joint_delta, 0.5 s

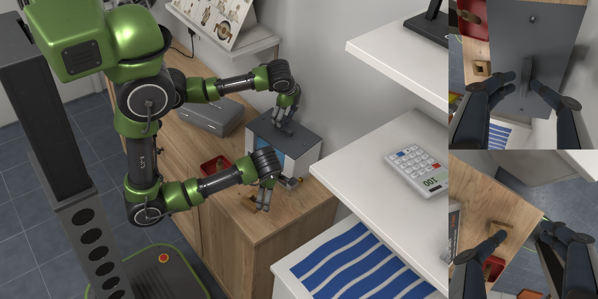R joints 16 -14 117 29 -80 128, 406 -267 142, -6 -4 -100, -80 -60 7, 54, tips 0 -36 145, 12 36 146, -12 35 146. L joints -32 33 71 -23 -77 -139, 620 -75 220, -10 -1 -100, 98 17 -10, 23, tips 0 20 145, 12 -20 147, -12 -20 147. Torso joints 761. Base. Camera -162 -921 1232, 38 60 -71, 84 -55 -2

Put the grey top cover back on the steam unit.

R500500500500500500499t500500499i500500500m500501500 L426359810473316493537t500519500i500482499m500482500 B500500500
